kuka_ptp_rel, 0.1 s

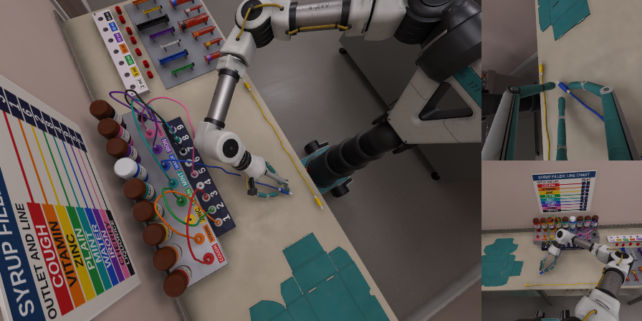R joints 66 43 -86 86 -61 77 -97, 411 -23 42, -47 55 -69, 45 -53 -72, 31, tips 0 -22 200, 19 11 199, -19 11 200. Torso joints 392. Base. Camera 624 -16 784, -18 -20 -96, -88 48 7

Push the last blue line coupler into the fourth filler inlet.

PTP_REL {A1 -0.62, A2 -0.46, A3 -0.10, A4 -0.63, A5 0.04, A6 -0.07, A7 -0.83}
GRIP(31.2)
